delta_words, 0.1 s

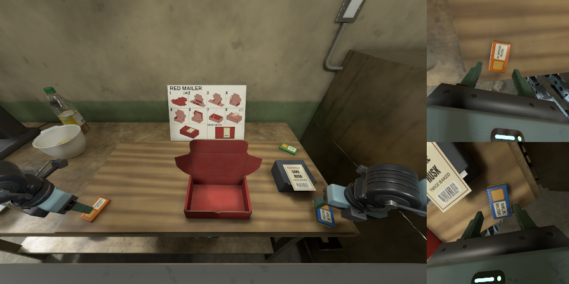R 373 463 192, 7 98 19, 93 0 -36, 66. L -435 462 203, 7 98 19, 95 0 -32, 66. Base. Head 0 42. Camera 1427, 0 67 74, 100 0 0

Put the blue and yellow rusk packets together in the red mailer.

R right 2 down 14 away 5 cw 4 L right 4 down 15 away 7 tipaway 0
